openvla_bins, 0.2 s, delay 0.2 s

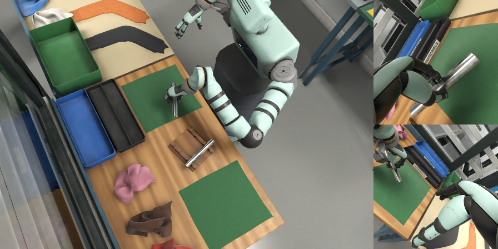R 12 -373 1148, -8 40 91, -87 42 -26, 81, tips 13 -10 103, 18 89 104, 3 90 105. L -52 -105 1207, -8 41 91, 99 -9 13, 16, tips 13 -25 104, 20 -52 106, 5 -54 105. Base. Camera 1938, 8 -40 -91

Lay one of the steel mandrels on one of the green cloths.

128 128 128 128 128 128 255 128 128 128 128 128 128 128 128 128 124 119 136 129 122 112 2 128 128 128 128 129 127 128 128 128 128 128 128
